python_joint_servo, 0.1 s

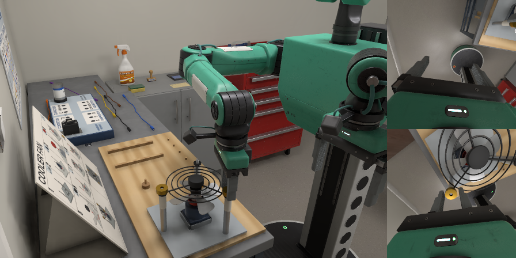R joints 95 -5 -91 73 -84 89 -86, 563 169 157, -1 1 -100, -28 -96 0, 36. L joints 111 73 -89 123 107 -104 52, 436 356 264, 0 0 -100, 0 -100 0, 110. Torso joints 621. Base. Camera 903 650 605, -41 -80 -44, -89 45 1
right.servo_j([1.666, -0.094, -1.597, 1.269, -1.461, 1.560, -1.497])
right.gripper.move(0.036)
left.servo_j([1.937, 1.270, -1.557, 2.148, 1.866, -1.811, 0.914])
left.gripper.move(0.110)
torso.move(0.621)
base.move(0.000, 0.000, 0.000)

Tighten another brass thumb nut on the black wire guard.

right.servo_j([1.669, -0.097, -1.599, 1.270, -1.467, 1.560, -1.520])
